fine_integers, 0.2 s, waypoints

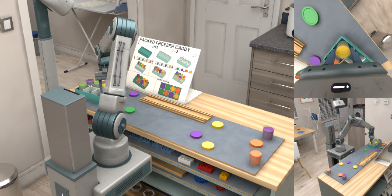R 389 342 81, 0 -1 -100, -75 66 -1, 47. Base. Camera -840 -948 910, 69 57 -44, 63 -78 -2
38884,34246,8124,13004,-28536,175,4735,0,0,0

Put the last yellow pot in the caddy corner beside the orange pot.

38898,34253,7926,13012,-28531,174,6535,17,-3,2
